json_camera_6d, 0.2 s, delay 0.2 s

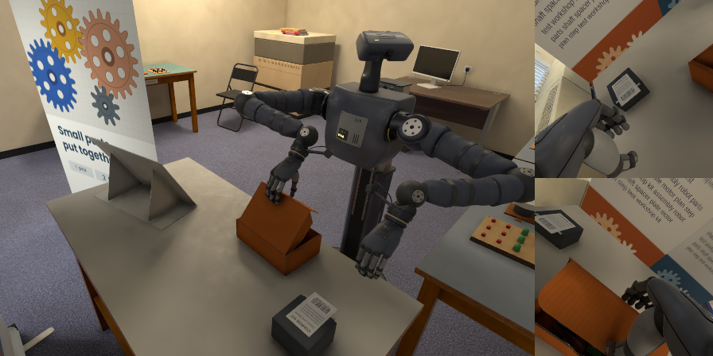R 58 66 1066, -9 90 43, -68 26 -69, 68, tips 15 5 124, 20 88 125, 4 88 125, -13 88 122, -27 88 109. L 272 236 854, -3 87 49, 77 -29 56, 34, tips 15 -22 124, 21 -71 126, 4 -71 125, -13 -71 122, -27 -74 109. Base. Camera 1559, 3 -87 -49
{"right": {"position": [0.058, 0.066, 1.066], "rotation": [0.727, 0.355, -0.588, -0.680, 0.259, -0.685], "gripper": 0.068, "thumb": [0.015, 0.005, 0.124], "index": [0.020, 0.088, 0.125], "middle": [0.004, 0.088, 0.125], "ring": [-0.013, 0.088, 0.122], "little": [-0.027, 0.088, 0.109]}, "left": {"position": [0.272, 0.236, 0.854], "rotation": [-0.636, -0.397, 0.662, 0.771, -0.294, 0.565], "gripper": 0.034, "thumb": [0.015, -0.022, 0.124], "index": [0.021, -0.071, 0.126], "middle": [0.004, -0.071, 0.125], "ring": [-0.013, -0.071, 0.122], "little": [-0.027, -0.074, 0.109]}, "base": [0.000, 0.000, 0.000]}

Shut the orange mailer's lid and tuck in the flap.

{"right": {"position": [0.058, 0.100, 1.088], "rotation": [0.727, 0.357, -0.586, -0.645, 0.062, -0.762], "gripper": 0.064, "thumb": [0.014, 0.008, 0.125], "index": [0.020, 0.085, 0.126], "middle": [0.003, 0.087, 0.125], "ring": [-0.013, 0.088, 0.122], "little": [-0.027, 0.089, 0.109]}, "left": {"position": [0.272, 0.236, 0.854], "rotation": [-0.636, -0.396, 0.662, 0.771, -0.294, 0.565], "gripper": 0.034, "thumb": [0.015, -0.023, 0.124], "index": [0.021, -0.071, 0.126], "middle": [0.003, -0.071, 0.125], "ring": [-0.013, -0.071, 0.122], "little": [-0.027, -0.074, 0.109]}, "base": [0.000, 0.000, 0.000]}
